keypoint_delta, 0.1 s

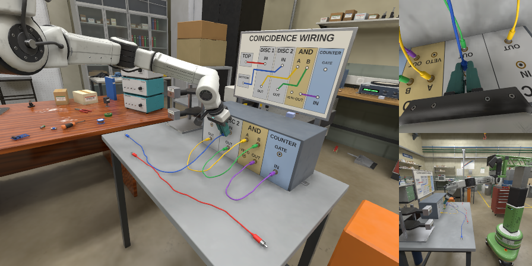R 126 321 793, 40 85 33, -63 0 77, 11. Base. Camera 457, 2 39 92, 100 -5 0

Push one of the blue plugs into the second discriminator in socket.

R509501507494499509508499493 B500500500
